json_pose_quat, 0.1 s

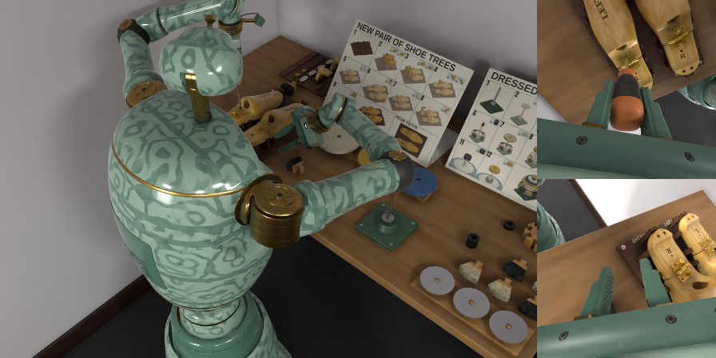R 376 116 960, -51 60 -62, 31 80 51, 33. L 413 363 1079, 0 0 -100, -57 -82 0, 29. Base. Camera -345 -805 1982, 41 57 -71, 77 -63 -6
{"right": {"position": [0.376, 0.116, 0.960], "rotation": [0.309, -0.065, -0.897, -0.309], "gripper": 0.033}, "left": {"position": [0.413, 0.363, 1.079], "rotation": [0.001, 0.954, -0.300, 0.000], "gripper": 0.029}, "base": [0.000, 0.000, 0.000]}

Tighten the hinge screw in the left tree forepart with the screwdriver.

{"right": {"position": [0.376, 0.116, 0.961]}, "left": {"position": [0.413, 0.362, 1.078], "rotation": [0.001, 0.876, -0.482, 0.005], "gripper": 0.019}}
